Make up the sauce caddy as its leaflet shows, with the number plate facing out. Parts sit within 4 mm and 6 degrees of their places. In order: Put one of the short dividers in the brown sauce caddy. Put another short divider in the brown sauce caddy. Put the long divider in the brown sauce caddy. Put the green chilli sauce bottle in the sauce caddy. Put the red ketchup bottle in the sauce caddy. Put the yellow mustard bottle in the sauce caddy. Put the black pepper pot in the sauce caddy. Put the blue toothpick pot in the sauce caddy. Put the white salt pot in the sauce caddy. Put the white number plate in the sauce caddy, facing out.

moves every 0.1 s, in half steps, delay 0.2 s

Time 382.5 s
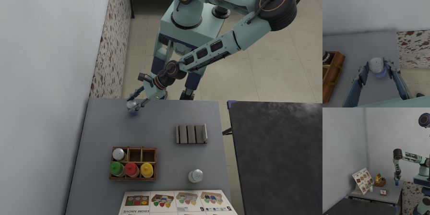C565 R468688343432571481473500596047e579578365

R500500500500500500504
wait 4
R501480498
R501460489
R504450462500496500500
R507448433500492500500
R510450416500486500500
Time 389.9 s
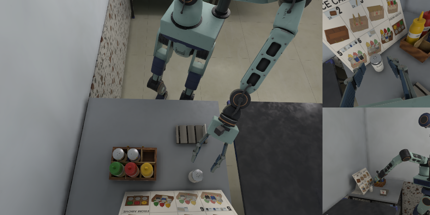C565 R545679275465564432411499545071e600579384

R489526471
R487526472
R490522480
R493514486
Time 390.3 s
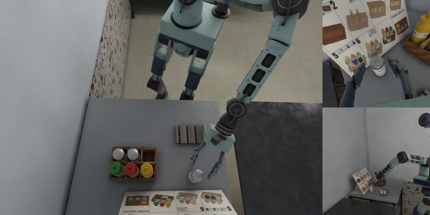C565 R542685268465565432411499546071e596586377

R497506492
hold
hold
R502500501498500499470
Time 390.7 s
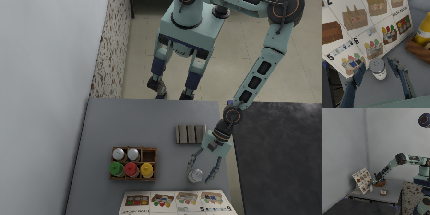C565 R541688265465565432411499546071e595588375

hold
hold
hold
hold
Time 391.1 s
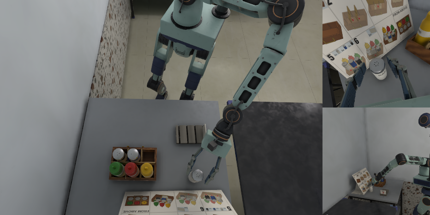C565 R541688265465564432411500545059e595588375

hold
hold
R499500502502500501493
R499500502502500501504
R498500499500500500500
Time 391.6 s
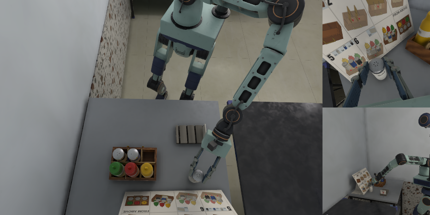C565 R541688265465564432411500545047e595588375

hold
hold
hold
R499480502
